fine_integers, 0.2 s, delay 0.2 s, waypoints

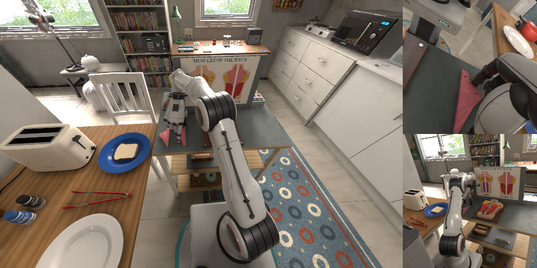R 570 218 799, 0 0 -100, -97 24 0, 83, tips 21 -5 177, 21 137 178, 9 61 100, -14 57 89, -30 57 80. Base. Camera 20 150 1392, 66 -6 -75, -9 -100 0
56960,21814,79860,-19370,24702,63,8317,2140,-506,17651,2126,13749,17781,915,6131,10003,-1382,5719,8907,-2994,5680,7984,0,0,0

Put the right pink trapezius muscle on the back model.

56960,21814,80460,-19278,24796,-64,6922,2159,330,17753,2143,12961,17887,916,6164,9397,-1376,5818,8356,-2997,5816,7551,-28,10,8
